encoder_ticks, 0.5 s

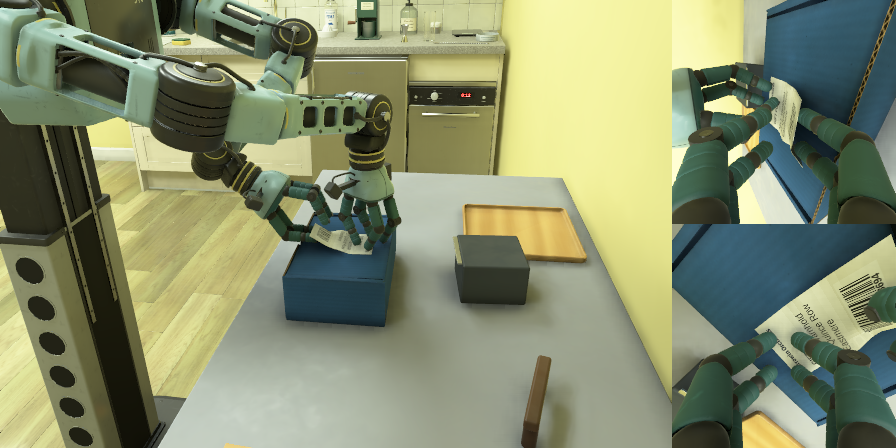R joints 71 8 -91 65 73 -78 -85, 516 -11 100, 3 0 -100, -81 59 -2, 12, tips 19 -14 131, 19 14 131, -19 15 131, -19 -15 131. L joints 73 6 -123 109 10 -95 132, 424 -11 120, 84 1 -55, -54 -13 -83, 22, tips 19 19 131, 19 -19 130, -19 -19 131, -19 19 131. Torso joints 790. Base. Camera 636 -886 549, -18 88 -43, 98 19 -3
2853,2143,1014,2786,2875,1160,1078,12,19,-14,131,19,14,131,-19,15,131,-19,-15,131,2876,2121,648,3287,2161,967,3547,22,19,19,131,19,-19,130,-19,-19,131,-19,19,131,790,0,0,2048

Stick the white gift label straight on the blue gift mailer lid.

2846,2139,1011,2774,2872,1169,1073,16,18,-15,131,19,17,132,-19,15,132,-19,-15,130,2901,2188,755,3309,2363,1074,3427,23,18,20,132,19,-19,130,-19,-19,131,-19,19,131,789,0,0,2048
